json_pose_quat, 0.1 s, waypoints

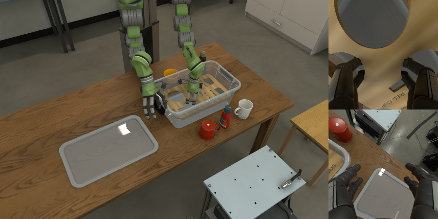R 581 -460 996, 51 -10 -85, 35 -89 31, 102, tips 19 -59 146, 18 59 147, -18 59 146, -18 -60 146. L 521 -130 819, -3 1 -100, -54 84 3, 57, tips 18 39 146, 18 -34 145, -18 -31 145, -18 32 145. Base. Camera 1259 -1037 1939, -51 47 -72, 68 73 0
{"right": {"position": [0.581, -0.460, 0.996], "rotation": [0.107, 0.939, 0.212, 0.247], "gripper": 0.102, "thumb": [0.019, -0.059, 0.146], "index": [0.018, 0.059, 0.147], "middle": [-0.018, 0.059, 0.146], "ring": [-0.018, -0.060, 0.146]}, "left": {"position": [0.521, -0.130, 0.819], "rotation": [0.013, 0.280, -0.960, -0.010], "gripper": 0.057, "thumb": [0.018, 0.039, 0.146], "index": [0.018, -0.034, 0.145], "middle": [-0.018, -0.031, 0.145], "ring": [-0.018, 0.032, 0.145]}, "base": [0.000, 0.000, 0.000]}

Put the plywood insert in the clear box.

{"right": {"position": [0.581, -0.459, 0.996], "rotation": [0.108, 0.939, 0.216, 0.246]}, "left": {"position": [0.520, -0.129, 0.776], "rotation": [0.011, 0.280, -0.960, -0.009], "gripper": 0.043, "thumb": [0.018, 0.024, 0.144], "index": [0.016, -0.016, 0.142], "middle": [-0.020, -0.011, 0.141], "ring": [-0.019, 0.014, 0.142]}, "base": [0.001, 0.000, 0.000]}
